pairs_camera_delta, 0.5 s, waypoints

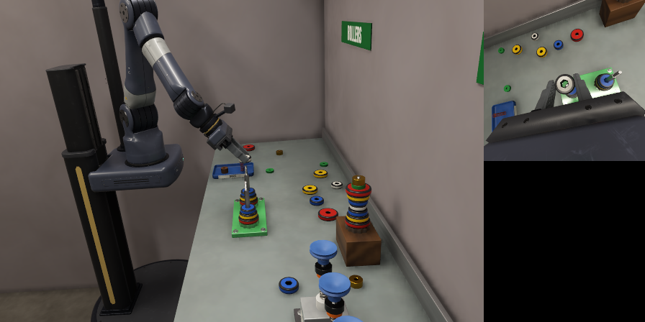R 7 -15 1145, 71 66 25, -1 36 -93, 37. Base. Camera 580, -9 -93 -36

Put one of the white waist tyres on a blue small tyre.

position x=+5 y=+43 z=+17 rotation rx=+0.1 ry=+0.9 rz=+0.4 grip=-7 | base forward=+0 left=+0 turn_left=+0.0
